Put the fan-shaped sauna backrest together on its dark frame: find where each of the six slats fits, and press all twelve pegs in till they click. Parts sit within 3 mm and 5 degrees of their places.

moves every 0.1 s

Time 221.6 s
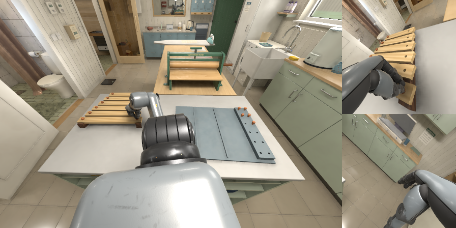C544 R635561227501600501599499511096t517487622i529606623m506607625r482607621e580543146 L446628377500600501574501432000t517458623i524448625m506451623r487459561e502625294 E583545

hold
L500503502t502488496i499507497m500504499
L502486503499501499500t502487496i499507497r500500499
L515477511500505500500t501491497i500504498m500501499r500501500
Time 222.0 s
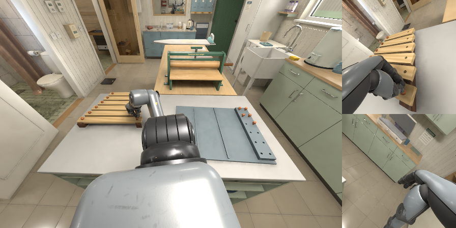C544 R635560227501600500599499511096t517487622i529606623m506607625r482607621e581543145 L448624377501600500573500431000t517458623i524448625m506451624r487459560e502625294 E583545

L532480520500510500500t501502499i501494500m500493500r500501503
L544489525500513500500t500512500i501488500m500486501r500501506
R501501498 L548495527500514500500t500515501i501487501m500485501r500500506
L548499527500515500500i501490500m500489501r500500504
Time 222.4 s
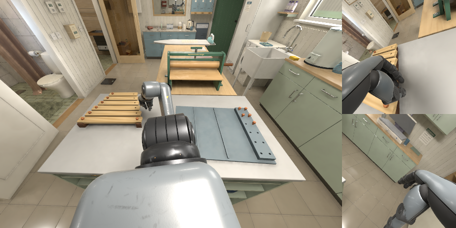C544 R635561227501600500599499511096t517487622i529606623m506607625r482607621e580543145 L467620388500600499558500418015t517469623i525436625m506437624r487460566e505624301 E583545

L549501525500515499500
L549500523501515499500
R500500500 L550499521501516499500
L551499519501516499500
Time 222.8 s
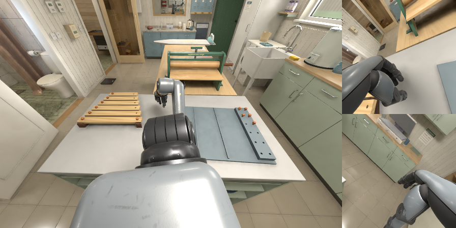C544 R635561227501600500599499511096t517487622i529606623m506607625r482607621e581543145 L489620398500600500537499407022t517472624i525434625m506434625r487460567e511623304 E583545

L552500517500516500500
L553500515500517500500
L553500513501517499500
R500500500 L554499510501517499500
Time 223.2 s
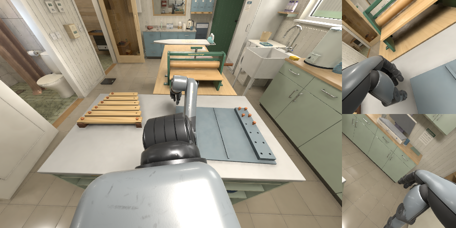C544 R635561227501600500599499511096t517487622i529606623m506607625r482607621e581543145 L513620404500600500512500401022t517472624i525434625m506434625r487460567e516621306 E583545

L554499507500517499500
L555499505500517499500
L555500503500517499500
L555500499500517499500
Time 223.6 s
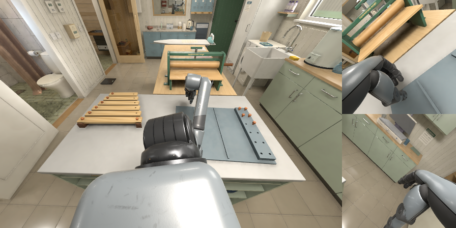C544 R635561227501600500599499511096t517487622i529606623m506607625r482607621e581543145 L538620406500600499486499401022t517472624i525434625m506434625r487460567e522618308 E583545

L554499496501517499500
L554499494501517499500
L554499492500517500500
L554499489500517500500
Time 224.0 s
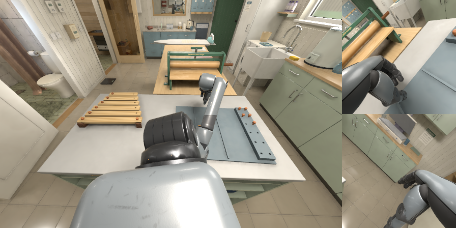C544 R635561227501600500599499511096t517487622i529606623m506607625r482607621e581543145 L562620403500600499460499408022t517472624i525434625m506434625r487460567e527616309 E583545

L553499487500517499500
L552499484500517499500
L552499481500517499500
L551499479500516499500
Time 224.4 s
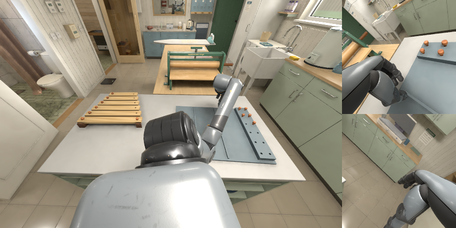C544 R635561227501600500599499511096t517487622i529606623m506607625r482607621e581543145 L585620395500600499438499422022t517472624i525434625m506434625r487460567e533613308 E583545

L550499478500516499500
L549499475500516499500
L548499473500516499500
L548499472500515499500
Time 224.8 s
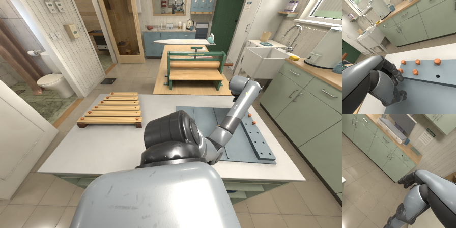C544 R635561227501600500599499511096t517487622i529606623m506607625r482607621e581543145 L607620384500600499421499439022t517472624i525434625m506434625r487460567e540610307 E583545

L546499471500514500500
L544501470500513500500
L542503470500510499500e505496500
L532507476500505499500e500499501
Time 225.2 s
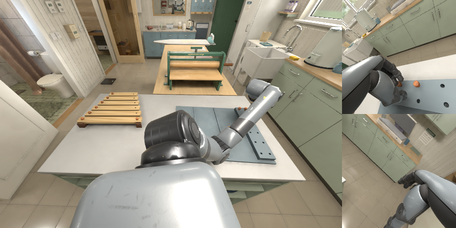C544 R635561227501600500599499511096t517487622i529606623m506607625r482607621e581543145 L626621371500600499412499453022t517472624i525434625m506434625r487460567e545607306 E583545

L518510485
L509507492
hold
hold
